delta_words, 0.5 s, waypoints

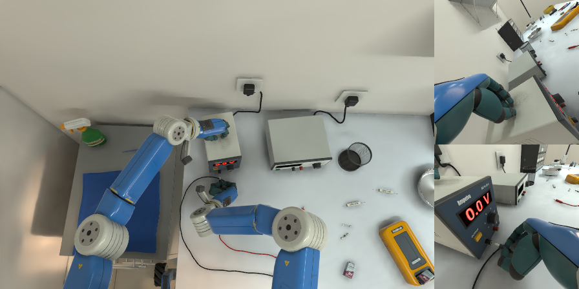R 4 1121 221, -27 75 61, 96 22 17, 0, tips 18 37 106, 19 55 108, 7 45 63. L -2 976 349, 16 98 7, -89 18 -41, 8, tips 15 -36 124, 21 -58 125, 4 -58 126. Base. Camera 1893, -1 95 31, 100 1 0

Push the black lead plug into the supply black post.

R left 1 tipaway 0t504525481i506476480m500500500 L left 1 down 13 near 1 tipaway 0 open 1t500502500i500500500m500500499 B500500500
